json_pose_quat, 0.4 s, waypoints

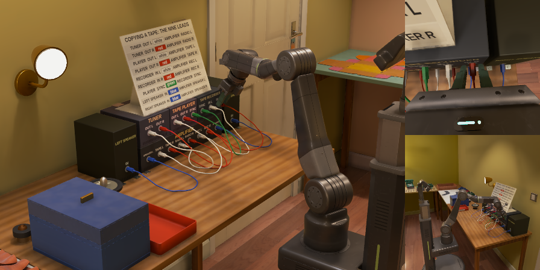R 669 -242 951, 51 1 -86, 1 -100 0, 24. Base. Camera -775 1728 1738, 58 -74 -35, -79 -61 -1
{"arm": {"position": [0.669, -0.242, 0.951], "rotation": [0.001, -0.964, -0.005, -0.265], "gripper": 0.024}, "base": [0.000, 0.000, 0.000]}

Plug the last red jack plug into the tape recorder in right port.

{"arm": {"position": [0.658, -0.239, 0.970], "rotation": [0.002, -0.964, -0.005, -0.266]}, "base": [-0.001, 0.000, -0.001]}
